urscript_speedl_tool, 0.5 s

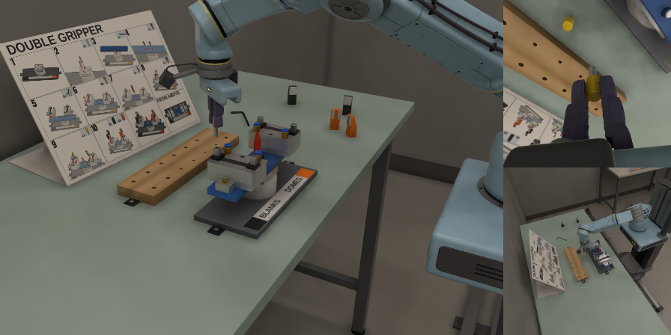R -65 416 1031, -1 100 0, 46 0 -89, 12. Base. Camera 549, 1 45 89, 100 -2 0

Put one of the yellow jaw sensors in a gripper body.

speedl(in_tool([0.171, 0.113, -0.077, 0.00, 0.01, 0.34]), a=5)
rq_move(255)
set_base([0.000, 0.000, 0.000])
